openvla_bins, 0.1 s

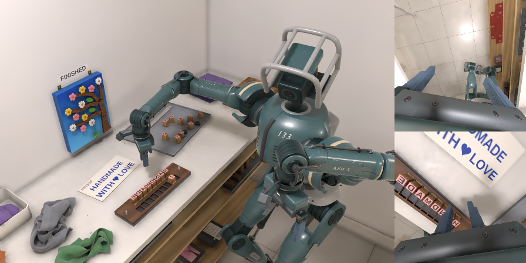R -218 119 1592, 1 81 58, -37 -54 76, 33. L 213 225 984, 1 81 59, -48 -51 71, 110. Base. Camera 1927, -1 -81 -59

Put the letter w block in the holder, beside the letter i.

133 114 146 130 148 142 76 128 128 128 128 128 128 255 128 128 128
